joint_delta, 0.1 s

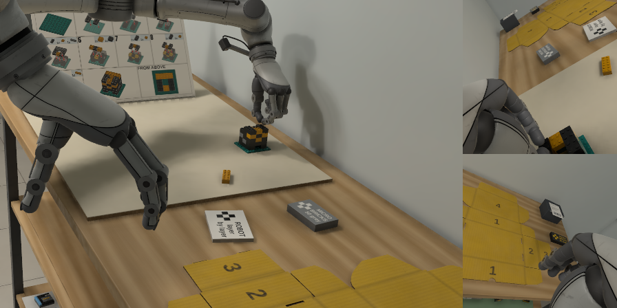R joints 61 110 -49 118 -86 60 -148, 493 -400 280, 0 0 -100, 100 0 0, 104, tips 9 -10 133, 25 112 135, 7 113 135, -11 113 131. L joints 61 66 -55 63 119 -68 -55, 711 450 71, -6 -7 -100, -53 85 -3, 0, tips 18 -40 121, 19 -60 122, 7 -47 79, -11 -43 71. Torso joints 670. Base. Camera 619 -997 598, 2 92 -39, 100 2 8

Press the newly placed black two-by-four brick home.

L498496501497499502497501t499502501i499497502m500500502r500500501 B500500500
